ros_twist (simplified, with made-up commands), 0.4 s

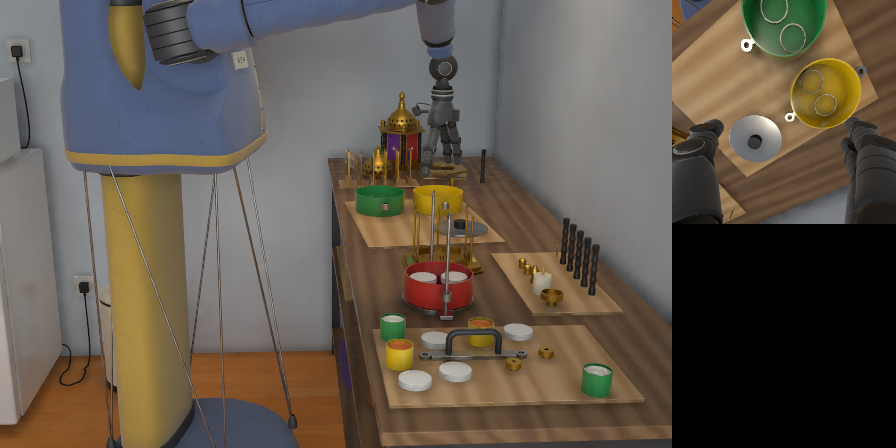R 627 263 166, 0 0 -100, 35 94 0, 152, tips 0 -92 176, 15 91 178, -15 91 179. Base. Camera 753 -2024 677, -17 94 -29, 98 18 0

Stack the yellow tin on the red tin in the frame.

twist: {linear: {x: -0.019, y: 0.186, z: -0.082}, angular: {x: 0.00, y: -0.01, z: -0.25}}
gripper: {position: 0.152}
thumb: {thumb_x: 0.000, thumb_y: 0.000, thumb_z: 0.000}
index: {index_x: 0.000, index_y: 0.000, index_z: 0.000}
middle: {middle_x: 0.000, middle_y: 0.000, middle_z: 0.000}
cmd_vel: {linear: {x: 0.000, y: 0.000}, angular: {z: 0.000}}
